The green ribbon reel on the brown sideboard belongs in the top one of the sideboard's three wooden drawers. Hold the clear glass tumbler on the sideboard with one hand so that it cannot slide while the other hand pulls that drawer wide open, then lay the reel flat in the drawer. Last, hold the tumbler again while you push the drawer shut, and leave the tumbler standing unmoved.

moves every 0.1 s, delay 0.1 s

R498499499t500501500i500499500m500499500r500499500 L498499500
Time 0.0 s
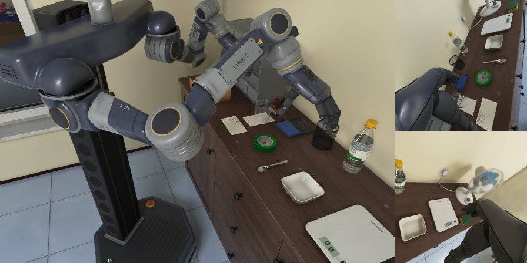C538 R565598389501600501587499452096t515488623i521606624m504606625r487607622l472604602e487582355 L532617492500600500409500542096t515512623i521394624m504394625r487393622l472396602e494625551

R496503500501501500500t500509501i500491501m500491500r500491500l500493504 L500501500499499500500
R493509501502502499500t500511501i500487501m500488500r500488500l500491505 L502504502498497499500e492504500
R487520502504504498500t500515501i500486501m500488500r500488500l501491504 L506509504496493499500e483508502
R479531504507507497500t500513500i500488500m500488500r500488500l501490504 L511514507494490499500e474514501
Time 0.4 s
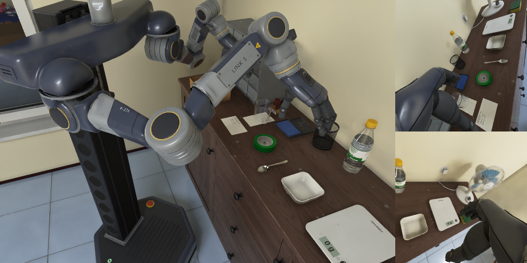C538 R563601390502600503586500450083t515498624i521594625m504596625r488597622l472597606e487584354 L533619493500600498408501539096t515512623i521394624m504394625r487393622l472396602e492627551

R474539505509509497500t500512500i500489500m500488500r500488500l500492503 L515518509492487499500e468518499
R472544506510509497500t500511500i500490500m500488500r500488500l500491502 L517521510491485498500e470524492
R471547507510510497500t500505500i500495500m500495500r500495500l500495500 L517522511490484498500
R471548507510510496500t500504500i500496500m500495500r500495500l500497500 L517522511490484498500
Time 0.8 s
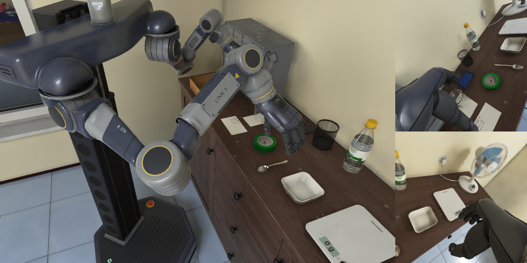C538 R552619393508598516579503439054t515512624i521581626m504582625r488582622l473586610e481598346 L541627497504599485402506519096t515512623i521394624m504394625r487393622l472396602e480634550

R471548507510510496500t500499500i500499500m500499500l500496500e477543490 L518522511491484498500
R472548508511510497500t500508499i500495499m500497499l500496500e475541493 L518522511491484498500
R475549509511510497500t500502500i500499500m500498500e474543498 L517522511490484498500
R477550510511511496500t500508500i500496500m500497500e471544502 L516522511490484498500
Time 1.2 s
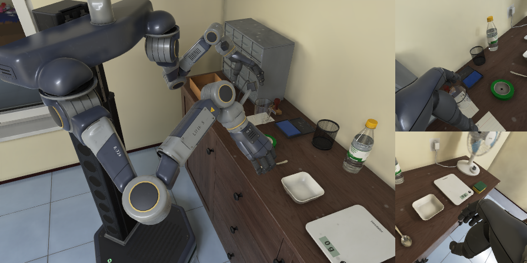C538 R541641397517594530569510428046t515517624i521577625m504579625r488579622l473581609e472617342 L549637501511595472401510493096t515512623i521394624m504394625r487393622l472396602e471647539

R479550511511511496500t500498500i500502500m500500501e469543505 L516521511491483498500
R481551512511511496500e467541509 L515519510492483498500
R483552513510511496500t500496500m500501500e466539513 L513518510493483499500
R485552515511511496500e465536516 L511516510493483499500
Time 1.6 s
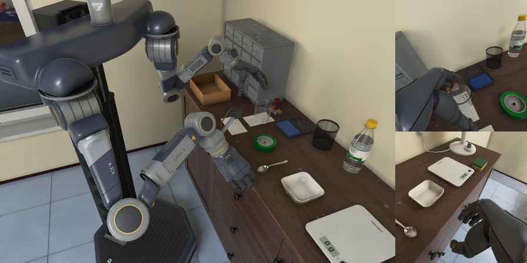C538 R533663402529587541557519420047t515517624i521578625m504578626r488579622l473581609e458637344 L557647506522590463406509467096t515512623i521394624m504394625r487393622l472396602e466657527

R488552516511511496500e465532519 L509513509494482499500
R491552516511511496500e467529521 L508511508495482499500
R493553517511511496500e471525523 L506509508496482500500
R495553519511511496500e475522525 L504507508496482500500
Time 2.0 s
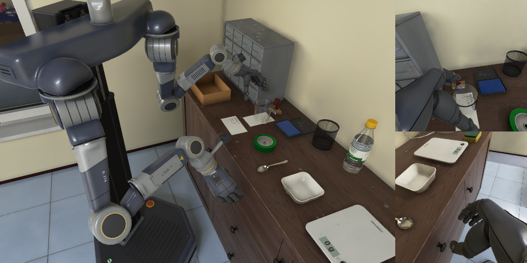C538 R529686410541577549545530416048t515516624i521578625m504578625r488579622l473581609e442651352 L562652510533587463419506442096t515512623i521394624m504394625r487393622l472396602e465662516

R497549519510510496500e480518526 L503505508497481500500
R498546517510509496500e484515525 L501503507497481501500
R498537513508508497500e489511521 L500501506498482501500
R498524509505505499500 L499500506499484501500
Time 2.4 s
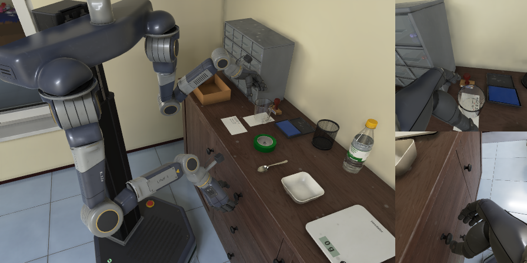C538 R528707418553566554534541416048t515516624i521578625m504578625r488579622l472581609e433660363 L564655513542585469438501421096t515512623i521394624m504394625r487393622l472396602e466664511

R498512505502503499500 L498499504500488501500
L498499503500492501500
R499500499500500500500 L498499501500495500500
R499499499
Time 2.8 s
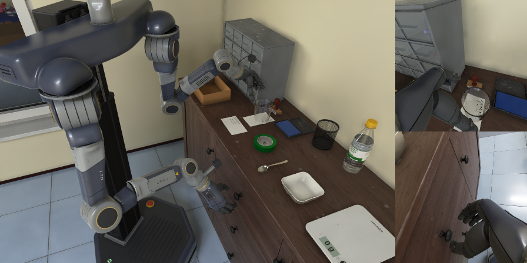C538 R528712420556563554531544416048t515516624i521578625m504578625r488579622l473581609e430662367 L564655516545586476452500412096t515512623i521394624m504394625r487393622l472396602e469663512

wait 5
R499499499 L498499500
hold
hold
R499500501 L499500499
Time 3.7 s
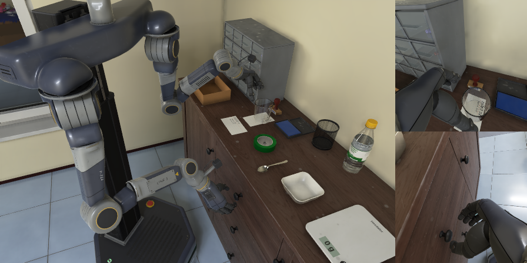C538 R528712420555564554532544416048t515516624i521578625m504578625r488579622l473581609e430662367 L563654516546586476453501412096t515512623i521394624m504394625r487393622l472396602e469663512

R502503503 L501504498
R506507507 L504511497
R510513512 L510521495
R512518516e519502514 L514528493
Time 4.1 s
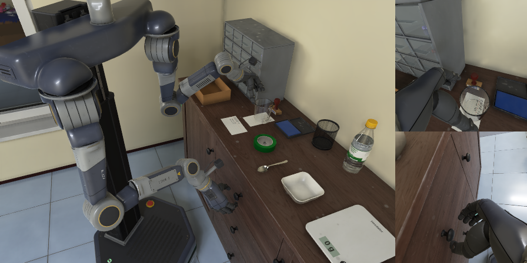C538 R530714422555563554532544416048t515516624i521578625m504578625r488579622l473581609e431662369 L565658515546586476453501412096t515512623i521394624m504394625r487393622l472396602e468664510

R512518515 L514528492500500500500
R511514512t500504500i500496500m500496500r500496500l500496500 L512524493t500496501i500504501m500504500r500504500l500503502e498503488
R509510509t500511500i500489500m500489500r500489500l500489500 L508518495t500489501i500512501m500512500r500512500l500509505
R507507507t501511499i500495500m500497500r500495500l500495500 L505512496i500513501m500512500r500512500
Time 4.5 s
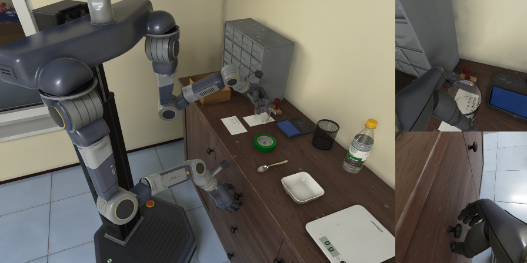C538 R535722428555564554532544416044t515517624i521576625m504576625r488576622l472578609e440662374 L571670512545586476453500412096t515510624i521397625m504396625r488396622l472397603e466665504

R503503504t500501500m500498500r500498500 L502506498t500488500i500511500m500512500r500512500l501509504
Rt500501500i500499500m500499500r500497500l500497500 Lt500497501i500499500m500498500r500503500l501502501
R499500499t501515496i500490498m500493498 L498499499t500484502i500504502m500499500
Rt502525493i500486497m500491498r500494500l500494500 Lt501477501i500508502m500501500r500498500
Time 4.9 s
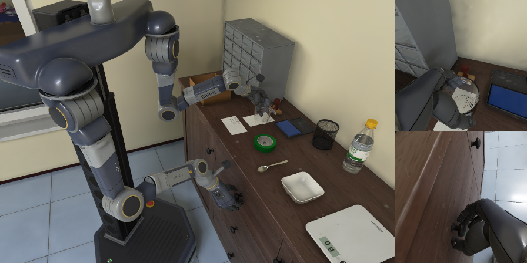C538 R537723430556564554531544416032t515524624i521571625m504571625r488570622l472572609e444661375 L573673511545586476453500412077t515498625i521406626m504406625r488408622l473406607e466666503

Rt499497501i500497501m499500500r500494500l500495500 Lt502466498i499518501m500508500
R499499498500501500500t500511498i499497500m500496499r500497500l500497500 Lt502462495i499525501m500509500
Rt502527490i499488496m501491497 Lt503458491i499528498m500512499r500501500l500501501
Rt505541479i499481492m501487495 Lt503458490i499527498m500512499r500504500l500504502
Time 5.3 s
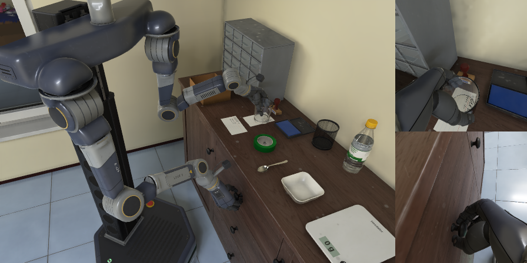C538 R537723430556563554531544416025t515528624i521566625m503570625r488564622l472567609e444661375 L572672511545586476453500412069t515492626i521408626m504408625r487406622l473405607e466666503

Rt505539480
Rt502536481i499481493m501483494r500498500l500498500 Lt502462492i500521499m500511499r500503500
Rt498530485m501482494 Lt501469495i500517500m500508499
Rt497530485r500498500l500498500 Lt501478498i500512501m500505500
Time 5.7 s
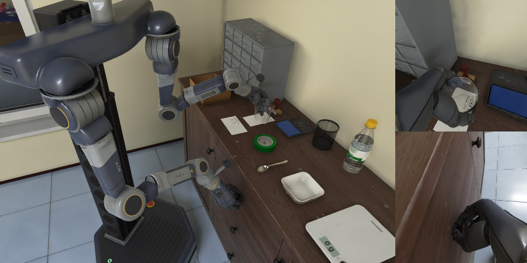C538 R538723431556564553531544416013t521537622i521561623m503569625r488563622l472565609e445661375 L573673511545586476453500412067t515492625i521410625m504409625r488410622l473411609e466666503

Lt500488500i500507501m500503500
Lt500493500i500505501m500501500
Rt496532484m502483493 L498498499t500497500i500503501
Lt500494500i500505501
Lt500488500i500508501m500503500
Rt495532484i499484494 L498498499t501483499i500511500m500504500
Lt501482499
Rt494532484 Lt501479499i499513500m500507500r500503500l500501500
Lt501483499i499510500r500504500l500502500
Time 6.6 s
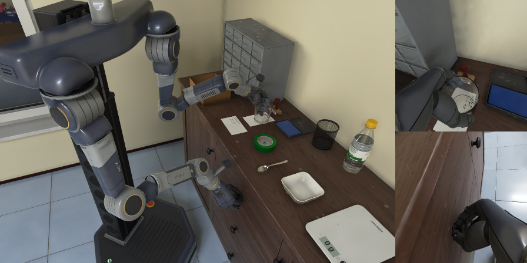C538 R538723430556564553531544415014t521536622i522561624m503568626r488562622l472564609e445661375 L573673511545586476453500412069t515493625i521410625m504409625r488411622l473411609e466666503

Rt493532483e489505506 Lt501486499i500509500m500506500
Re483507512 Lt501488500i500507501m501505500r500502500
Re483507512 Lt501490500i500506501m501503500r500501500l499497499
Re485506511 Lt501493500i500504500
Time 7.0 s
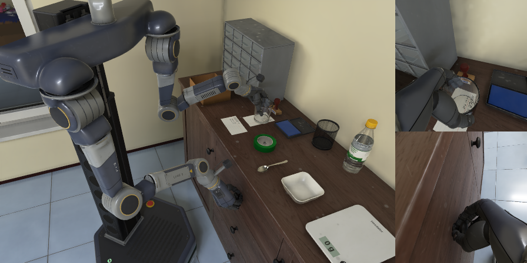C538 R538723430556564553530544415014t520536622i522561624m503569626r488562622l472564609e442663378 L573673511545586476453500412069t515494625i521410625m504409625r487413622l474416611e466666503

R494500496t492532483m502482492e484505510 Lm500502500
R490500495e481505508 L497498499t501492500i500505500
R483500492 Lt501493500i500504500
R474500489t500534481i498483493m500486494 Lt500494500i500503500r500499500
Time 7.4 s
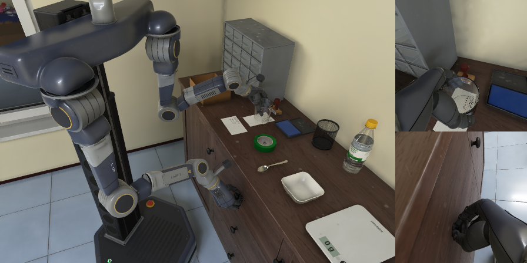C538 R537723430556563554531544416015t521536622i522561624m505569626r488562622l472564609e438664381 L573673511545586476453500412070t515495624i521411625m504409625r487413622l474416611e466666502

R465500487 Lt500496500i500502500m500501500r500501500
R459499485e430502553 Lt500497500
R454500483e429492565 Lt500498500i500501500r500501500
R450501481 L498498500
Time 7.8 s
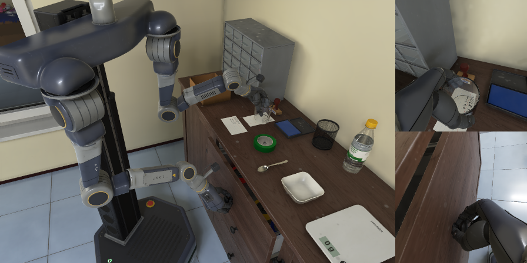C538 R525723426556563554532544416012t524539621i522562624m503570626r488562622l472564609e418667392 L572673511545586476453500412071t515496624i521410625m504409625r487413622l474416611e466666502

R447501480 Lt500498500
R446501480 Lm500501500
R446501479
R446501479
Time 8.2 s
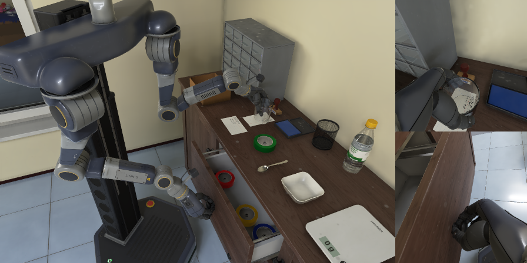C538 R507723419556563554532544416011t524540621i522562624m503570626r488562622l472564609e395659411 L573673511545586476453500412071t515496624i521410625m504409625r487413622l474416611e466666502

R446501479
R446501479 L497498499
R445501479
R445501479
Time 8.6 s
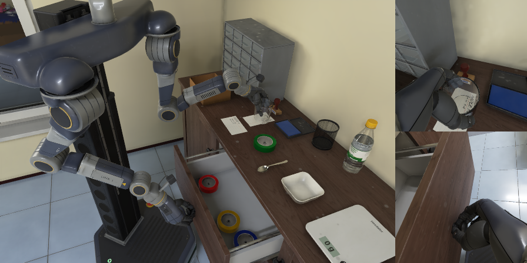C538 R488723412556563554532544416011t524540621i522562624m503570626r488562622l472564609e380650412 L572673511545586476453500412071t515496624i521410625m504409625r487413622l474416611e466666502

R445501479
R447501480
R451501481
R461501485
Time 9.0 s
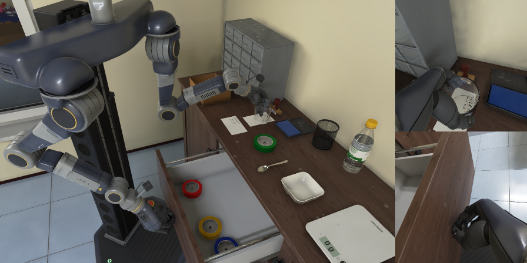C538 R470723405556563554532544416011t524540621i522562624m503570626r488562622l472564609e367639408 L572673511545586476453500412071t515496624i521410625m504409625r487413622l474416611e466666502

R471501488
R481501492
hold
hold
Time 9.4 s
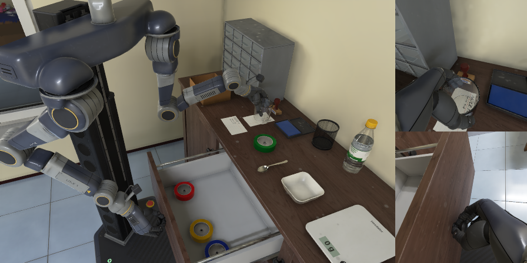C538 R463723403556563554532544416011t524540621i522562624m503570626r488562622l472564609e362634405 L572673511545586476453500412071t515496624i521410625m504409625r487413622l474416611e466666502

R494501497 L499497500t501499500m501500500l499499499
R499501498 L499497501t500499500i500501500m500501500l500499500
R499501498 Lt500501500i500499500m500499500r500499500
R499501498t498529484 Lt500502500i500497500m500497500r500497500l500496499
Lt500504500i500496500m500496500r500496500l500496499
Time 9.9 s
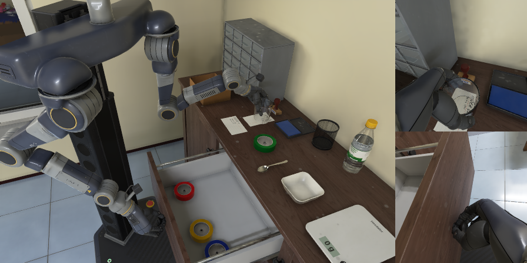C538 R463723403556563554531544416011t523540621i521562624m503570626r487562622l472564609e363635405 L572672511546586476453500412072t515497624i521410625m504409625r487413622l474417611e466665503

Lt500505500i500495500m500495500r500494500l500495498
Lt500512500i500488500m500488500r500486500l500490497
L499499499t500512499i500490500m500489500l499487495
L497494500i500493499m500492500r500491500
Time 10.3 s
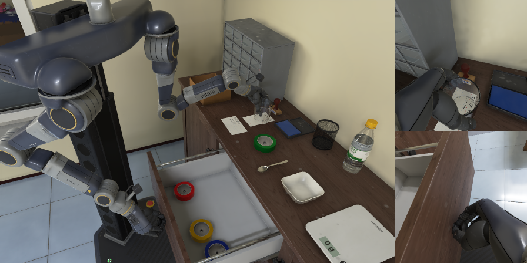C538 R463723403556563554531544416011t523540621i521562624m503570626r487562622l472564609e363635405 L572672511546586476453500412087t515504624i521402625m504402626r487405622l474412609e466665504

L495486502i500498499r500494500l498489495
R499501498500500500500 L491474505l499493496
L487464504500501500500
L485461494500506500500
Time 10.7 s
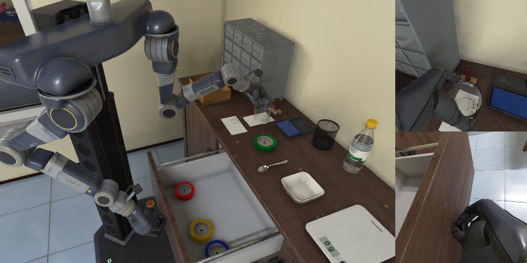C538 R463723403556563554531544416011t523540621i521562624m503570626r487562622l472564609e363635405 L570666513546586476453500412096t515512623i521398625m504394626r487393622l472398603e467665507

L487466481501511501500
L492480468502514501500e511496511
L497494459502517501500
L499500454502519501500
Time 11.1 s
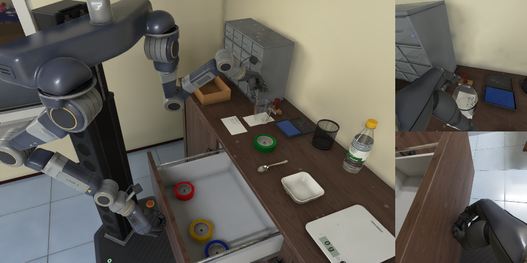C538 R463723403556564554531544416011t523540621i521562624m503570626r487562622l472564609e363635405 L565653505541586471441501419096t515512623i521399626m504394626r487393622l473399604e472662516

L500501454502519500500
L500503455502518500500
L500505455502518500500
L500515456502518501500e502502494
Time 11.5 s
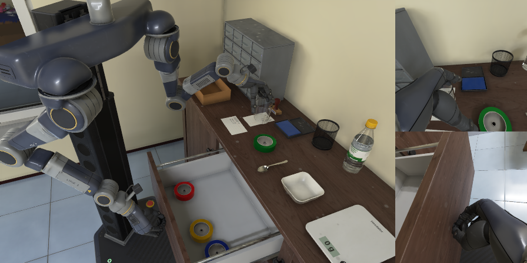C538 R463723403556564554531544416011t523540621i521562624m503570626r487562622l472564609e363635405 L565653485531588464421503439096t515512623i521399626m504394626r487393622l473399604e476661517

L500526461502516501500e491507486
L500535473501510500500e477510478
L500538486500504500500e469511473
L500529494
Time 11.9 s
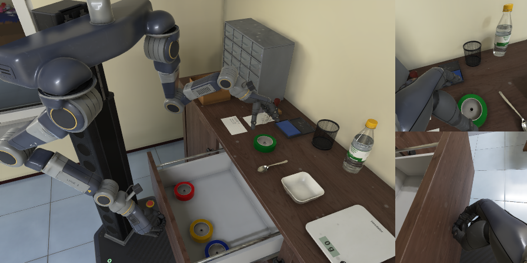C538 R463723403556564554531544416011t523540621i521562624m503570626r487562622l472564609e363635405 L565664469522589461409504458096t515512623i521399626m504394626r487393622l473399604e473663512

L500518497500501499500
L500508499
L500502500
Rt499528484
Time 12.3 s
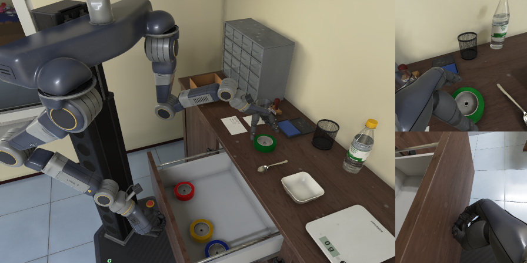C538 R463723403556564554531544416011t523540621i521562624m503570626r487562622l472564609e363635405 L565673467522589460409504460096t515512623i521399626m504394626r487393622l473399604e465665505

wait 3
L500500500
L500501501
hold
hold
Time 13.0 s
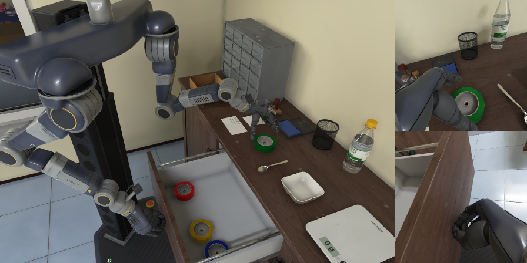C538 R463723403556564554531544416011t523540621i521562624m503570626r487562622l472564609e363635405 L565674468522589460409504460096t515512623i521399626m504394626r487393622l473399604e465665505

L500499499
hold
L500502499
L501507498
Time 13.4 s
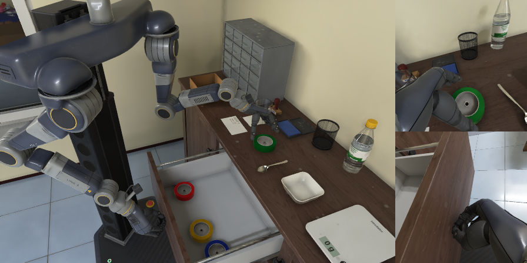C538 R463723403556564554531544416011t523540621i521562624m503570626r487562622l472564609e363635405 L565674468522589460409504460096t515512623i521399626m504394626r487393622l473399604e465665505

L502513497
L502518497
L502518499t500492502i500502500m500508500r500509500l499505503
L501514500t500489502i500502500m500511500r500512500
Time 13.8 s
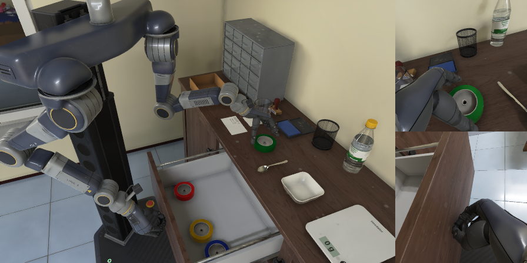C538 R463723403556564554531544416011t523540621i521562624m503570626r487562622l472564609e363635405 L566679467522589460409504460096t515512623i521399626m504394626r487393622l473399604e464665506

L499509500t500492501
Lt500500499i500494499
Lt499498501i500496499m500499500r500500499l500499499
Lt499493502i499499500m499500500r500499500
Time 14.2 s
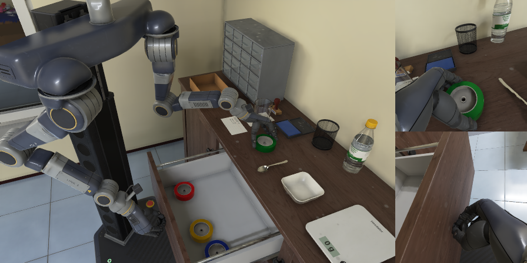C538 R463723403556564554531544416011t523540621i521562624m503570626r487562622l472564609e363635405 L567683467522589460409504460087t516505624i521402627m504403625r487405622l472405607e463664509

Rt500528484 Lt500488502i500503501m500501500
L500500499
Lt500492501i500503501m500504500r500501500
Li500504501m500505500r500502500
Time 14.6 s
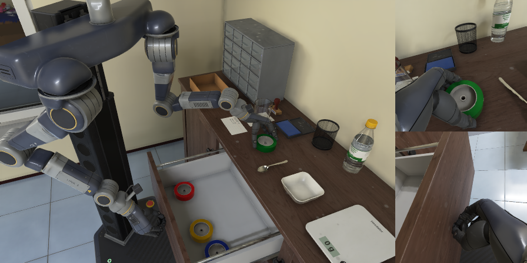C538 R463723403556564554531544416011t523540621i521562624m503570626r487562622l472564609e363635405 L567683467522589460409504460084t515501626i521400626m504402625r487404622l473407608e463664509

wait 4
Lm500504500r500502500l500497499
hold
Lr500502500
Lm500504500
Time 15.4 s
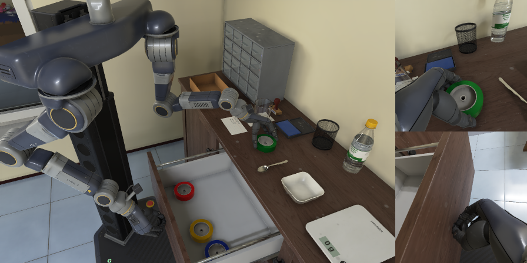C538 R463723403556564554531544416011t523540621i521562624m503570626r487562622l472564609e363635405 L567684467522589460409504460081t515499626i521402627m504403625r488405621l473405607e463664508

hold
L498495499
L496488500t499494500
L493477500500502500500r500499500l500501500e502501498
L488469498500503500500i500502500m501504500r500499500e503501498
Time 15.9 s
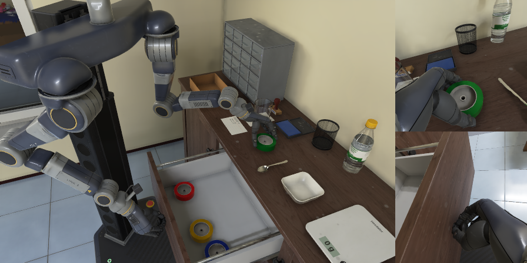C538 R463723403556564554531544416011t523540621i521562624m503570626r487562622l472564609e363635405 L566681467522589460409504460080t515499626i521402627m504404625r488406622l473404607e463664508

L478471488500503500500i500503500m501505500e501499505
L468479478500503500500t500494500r500501500e499496514
L464490472500503500500m500505500l500501501e499493521
L463498469500503500500t501493500i500502500m499505500r500502500e501492521
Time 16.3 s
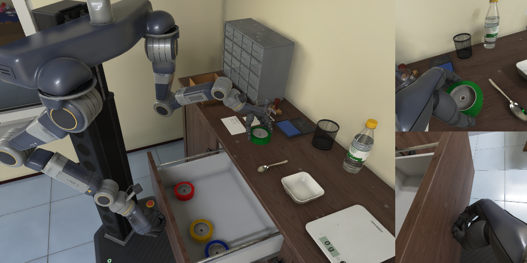C538 R463723403556564554531544416011t523540621i521562624m503570626r487562622l472564609e363635405 L557670462520589459407504464078t514498625i521404626m505405625r488406622l473405607e463664511

L462502467500503501500m499506500e504494516
L462502467500503501500t501493500i500503500r500502500l500502501e507497509
L463502466500503500500m500506500e509499502
Rt501528484 L462503467500503500500t499493500r500502500e510501497
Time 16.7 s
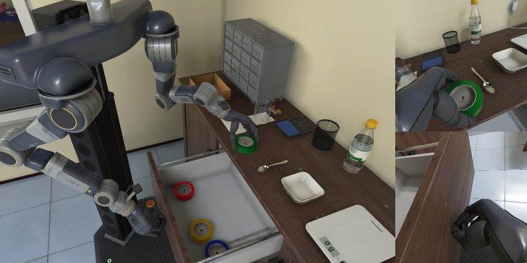C538 R463723403556564554531544416011t523540621i521562624m503570626r487562622l472564609e363635405 L540670448518589458405504468077t515497625i521405626m504405625r488408621l473406608e465661518

L461504469500503501500t499496500i500501500m500503500l500501500e510502495
L460506472t499498500i500499500e510503494
L462507477500502500500t500499500
L466508483t500499500i500498499m500502500
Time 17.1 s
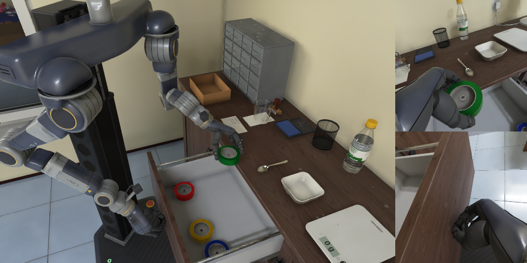C538 R463723403555564554531544416011t523540621i521562624m503570626r487562622l472564609e363635405 L524672434516589458404504471077t515498625i521405626m504406625r488409621l473408608e470662516

L476507489t500501500
L485504493i500499500
hold
L498501499t500499500r500501500l500501501
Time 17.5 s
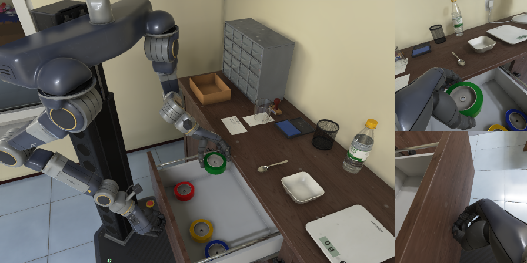C538 R463723403555564554532544416011t523540621i521562624m503570626r487562622l472564609e363635405 L513674429517589458404504472079t515499625i521403625m504406625r488409621l473408608e472662514

hold
hold
L500507500
L500516500
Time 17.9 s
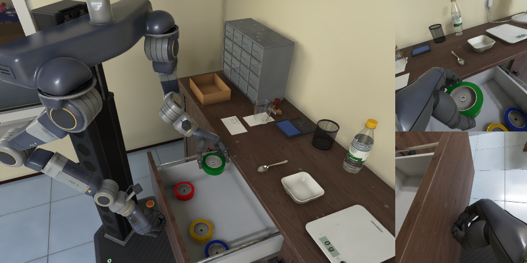C538 R463723403555564554532544416011t523540621i521562624m503570626r487562622l472564609e363635405 L512675429516589458404504472080t515500624i521403626m504406625r488410621l473409609e472662514

L500529500
L500541500t500499500
L500549500e507494513
L500553501e507496509
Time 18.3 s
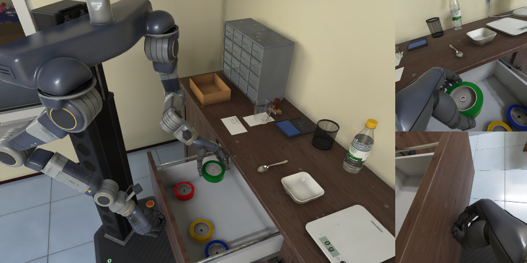C538 R463723403555564554532544416011t523540621i521562624m503570626r487562622l472564609e363635405 L512687429516589458404504472080t515500624i521403626m504406625r488410621l473409609e473660519

L500555500e504498504
L499555500e501500499
L499555500e499503495
L499553500e498505491
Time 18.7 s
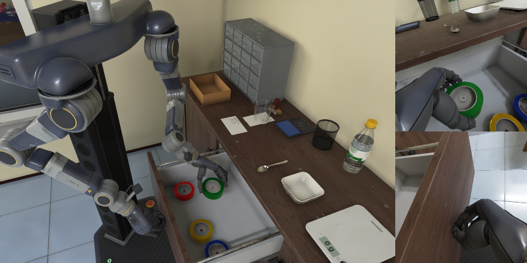C538 R463723403555564554531544416011t523540621i521562624m503570626r487562622l472564609e363635405 L512711429516589458404504472080t515501624i521403626m504406625r488410621l473409609e475659521

L500547500e498505490
L500539500
L500528501
L499519500
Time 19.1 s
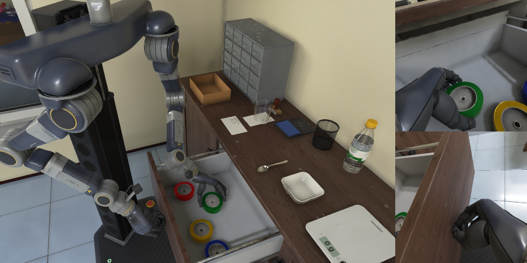C538 R463723403555564554532544416011t523540621i521562624m503570626r487562622l472564609e363635405 L512732429516589457404504472081t515501624i521403626m504406625r488410621l473409609e474662516

L499514500
L500511500m500501500
L500506500t500499500
Lt500501500i500499500m500499500r500499500l500499500
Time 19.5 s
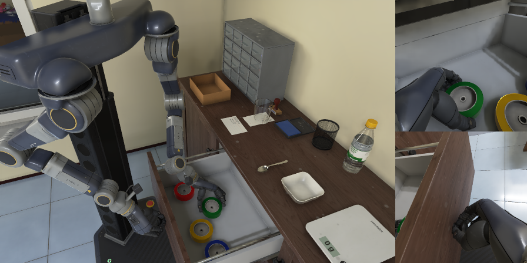C538 R463723403555564554532544416011t523540621i521562624m503570626r487562622l472564609e363635405 L512740429516589457404504472081t515501624i521403626m504406625r488410621l473409609e473663513

Rt502528484 Lt500502500i500497500m500498500r499497500l500498499
Lt500504500i500496500m500496500r499496500l500497499
Lt500505500i500496499m500495500r499494500l500495498
Lt500507500i500495499m500492500r499484500l500491496
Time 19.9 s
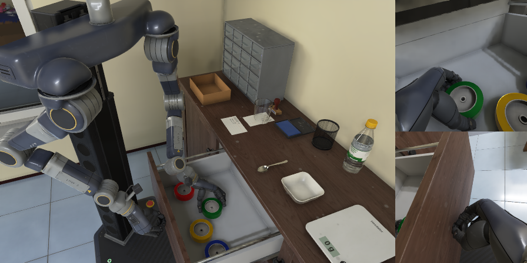C538 R463723403555564554532544416011t523540621i521562624m503570626r487562622l472564609e363635405 L512740429517589458404504472086t515503624i521400626m504404625r488410621l473409609e473663513

Li500498499r499483500l500492496
Li500497499r499486499l499492496
hold
L500500500r500501500
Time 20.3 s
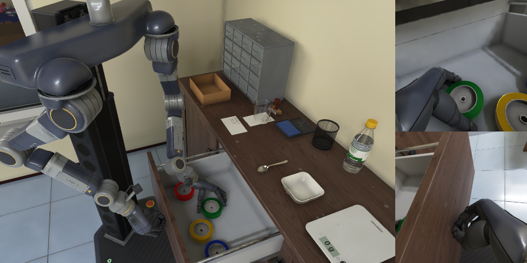C538 R463723403555564554532544416011t523540621i521562624m503570626r487562622l472564609e363635405 L512740429516589458404504472096t514510624i521400626m504396625r487392621l473402605e473663513

Lr500504501
Lr500505501
hold
Lr500504501
L500499499t501502499i500495498m500497500r500501501l500497498
L500494499
